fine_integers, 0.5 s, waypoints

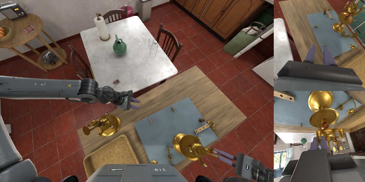R 78 -439 261, 37 60 -71, -85 52 0, 14. L 340 -2 303, -6 -70 -71, -100 9 -1, 29. Base. Head 0 69. Camera 216 0 853, 36 0 -93, 0 -100 0
7816,-43876,26051,-11778,21009,4855,1360,34030,-194,30268,16731,-18306,6949,2860,0,0,0,-9,11990

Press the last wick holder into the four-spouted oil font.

7816,-43876,25251,-11671,21108,4861,0,33979,-208,30310,16806,-18169,6879,2860,-3,0,-3,12,11975
